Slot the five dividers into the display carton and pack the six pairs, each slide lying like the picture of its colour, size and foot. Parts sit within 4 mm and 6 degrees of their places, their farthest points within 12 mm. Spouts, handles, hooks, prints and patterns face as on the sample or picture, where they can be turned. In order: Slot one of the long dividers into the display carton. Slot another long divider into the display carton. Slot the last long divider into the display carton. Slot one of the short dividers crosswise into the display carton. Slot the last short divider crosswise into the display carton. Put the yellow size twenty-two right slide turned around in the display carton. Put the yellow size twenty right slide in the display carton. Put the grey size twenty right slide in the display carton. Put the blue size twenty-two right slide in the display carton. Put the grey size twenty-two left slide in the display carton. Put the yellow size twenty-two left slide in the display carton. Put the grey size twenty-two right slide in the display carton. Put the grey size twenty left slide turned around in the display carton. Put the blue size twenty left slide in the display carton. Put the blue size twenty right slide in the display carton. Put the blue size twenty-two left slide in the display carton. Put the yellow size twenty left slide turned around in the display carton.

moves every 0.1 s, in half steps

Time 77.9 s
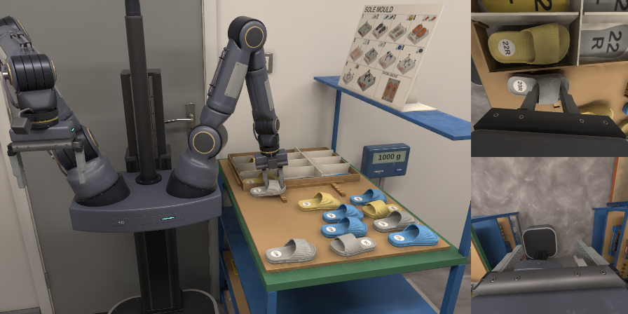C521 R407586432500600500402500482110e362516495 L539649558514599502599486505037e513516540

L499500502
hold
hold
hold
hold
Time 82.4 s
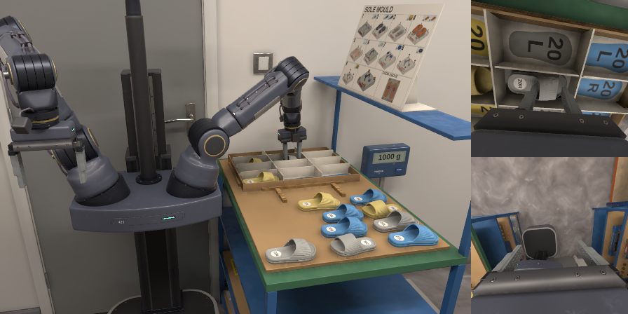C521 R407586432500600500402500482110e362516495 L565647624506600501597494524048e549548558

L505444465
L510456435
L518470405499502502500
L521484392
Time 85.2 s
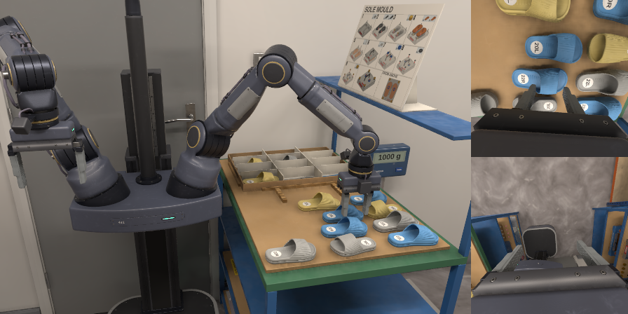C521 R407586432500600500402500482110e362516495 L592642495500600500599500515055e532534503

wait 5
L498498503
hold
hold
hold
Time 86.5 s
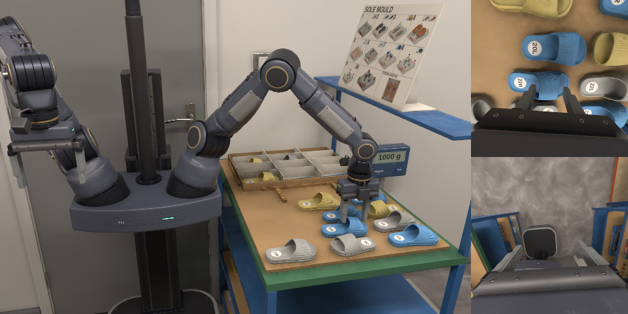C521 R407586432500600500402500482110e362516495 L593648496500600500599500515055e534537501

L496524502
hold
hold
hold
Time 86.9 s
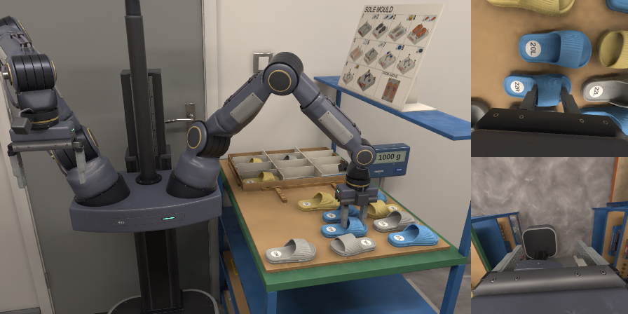C521 R407586432500600500402500482110e362516495 L592652496500600499599500515041e536539501

hold
hold
hold
hold
L499498502500500500496
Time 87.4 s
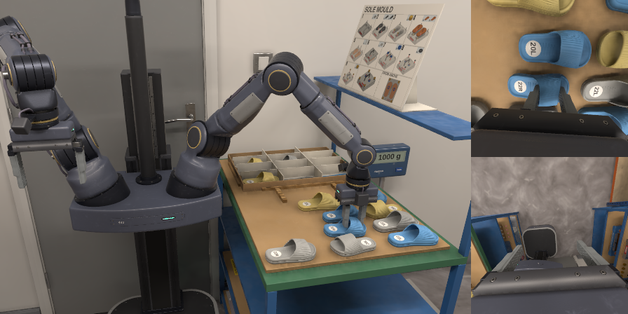C521 R407586432500600500402500482110e362516495 L592652496500600499599500515036e536539501

hold
hold
L497480501500500500496
L499456502500500500508
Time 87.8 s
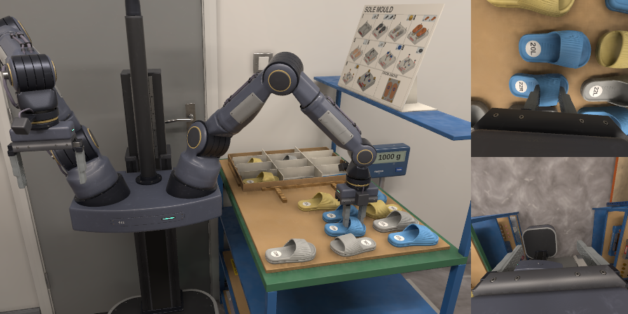C521 R407586432500600500402500482110e362516495 L592650496500600500599500515035e535538501

L499432509
L501420522
L505428553499500497508
L511450583500498496500
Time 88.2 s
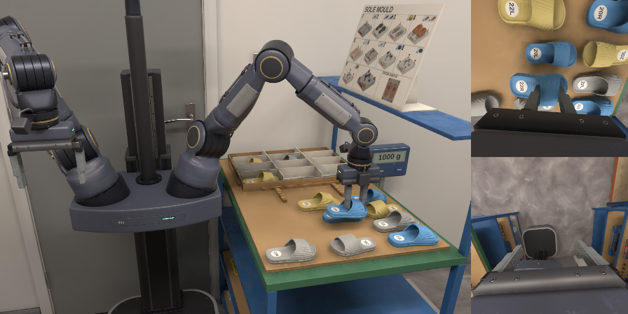C521 R407586432500600500402500482110e362516495 L593636501501600499599499515034e530530508

L514472601502498494500
L516484609504498490500
L515490611502498489500
L515492611503498488500
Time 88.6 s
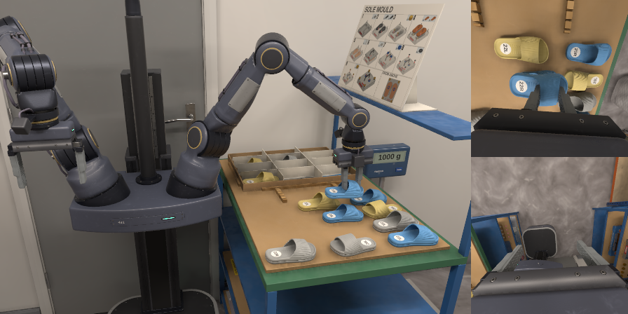C521 R407586432500600500402500482110e362516495 L597632523507600501598493516034e529527517

L514492608503500488500
L516490609503498488500
L516490609501498487500
L518492611502498485500
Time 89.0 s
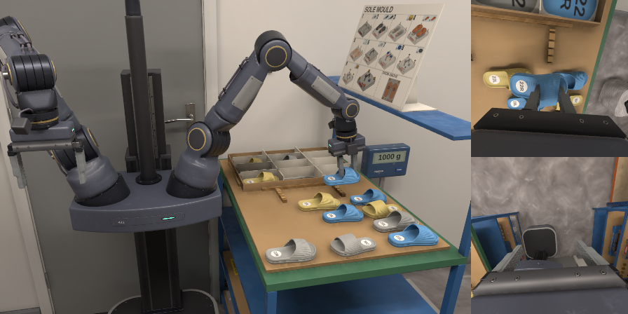C521 R407586432500600500402500482110e362516495 L600630546516599502597484517033e531526524

L516492609504498486500
L516490609503498488500
L514490608502498489500
L514490608502498489500
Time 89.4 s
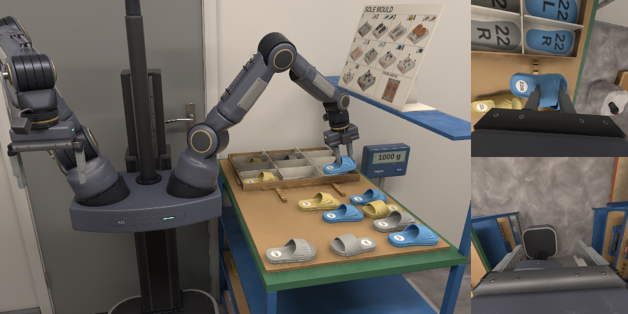C521 R407586432500600500402500482110e362516495 L604629569525597504595475518033e535529531

L515494607501498491500
L516498602501500491500
L515506581
L513510558
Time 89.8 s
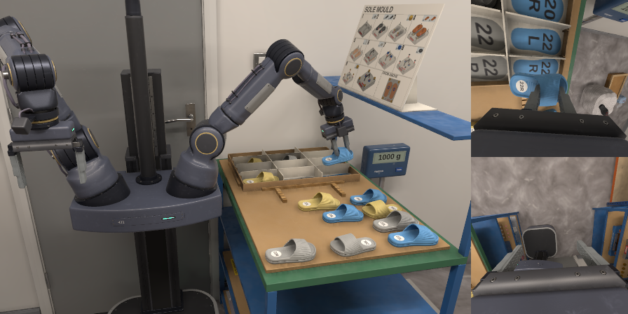C521 R407586432500600500402500482110e362516495 L607629590530595505594470518033e542535538

L511512528
L505510510
hold
hold
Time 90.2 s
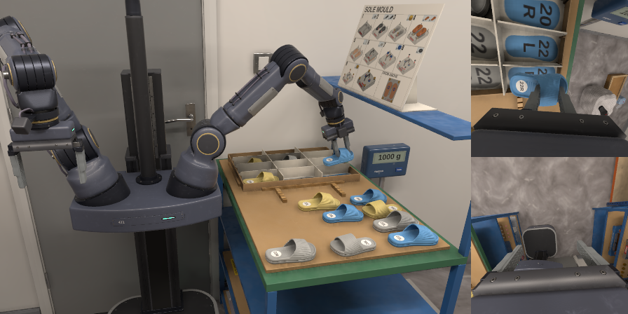C521 R407586432500600500402500482110e362516495 L609631593530595505594470518033e545538540

hold
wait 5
L498498499
hold
hold
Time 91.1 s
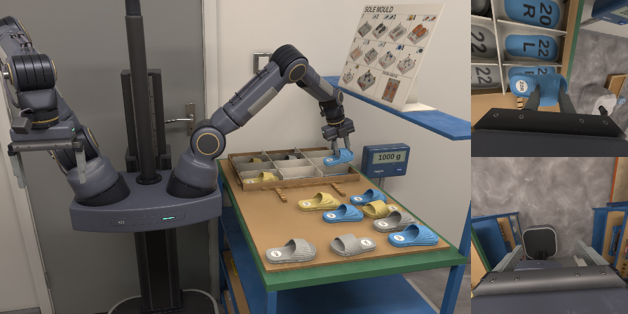C521 R407586432500600500402500482110e362516495 L609631593530595505594470518033e545538540

hold
L497502501499494494500
L498510503496490491500
L498528503497492501500
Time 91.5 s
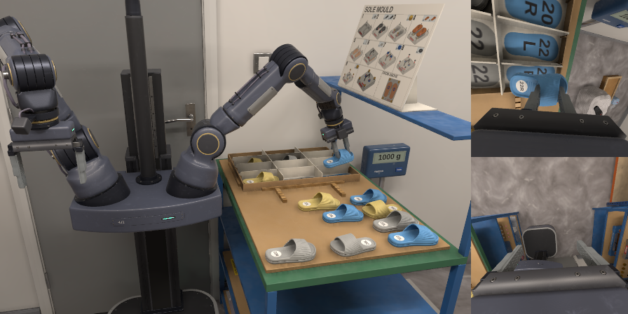C521 R407586432500600500402500482110e362516495 L609633593533594505592467523033e544537540

L501544503497498512500
L502552501497500519500
L501550503495500523500
L501546503496500526500
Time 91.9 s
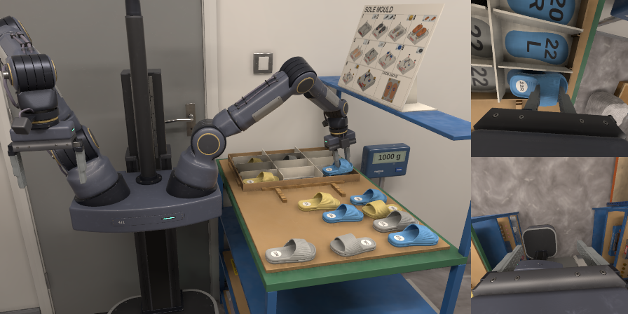C521 R407586432500600500402500482110e362516495 L610644594518598503595482524033e552547541

L502540501497500524500
L500532500497500519500
L497520501496500514518
L497510501
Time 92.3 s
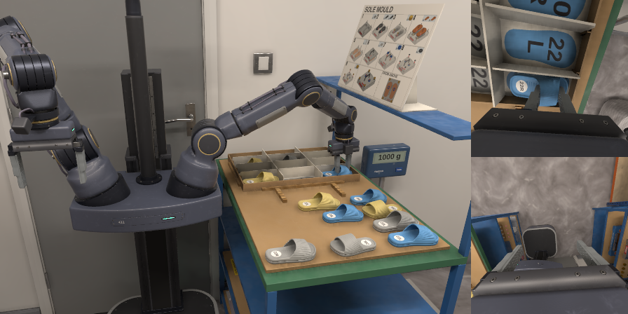C521 R407586432500600500402500482110e362516495 L610650594505600500597495524033e558557543

hold
hold
hold
hold
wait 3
